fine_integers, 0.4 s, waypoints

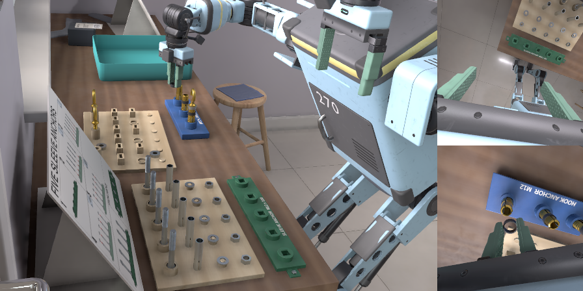R 374 -500 105, 0 0 -100, -38 92 0, 23. L 368 278 419, 0 0 -100, 0 -100 0, 110. Base. Camera 907 907 689, -40 -79 -47, -91 41 9
37354,-49998,10528,6160,-30796,62,2260,36766,27814,41869,-31413,-23,-6,11000,0,0,0

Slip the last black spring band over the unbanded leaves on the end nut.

35934,-50626,11568,6151,-30802,58,0,36757,27813,41873,-31411,-30,-7,11000,-10,-1,0
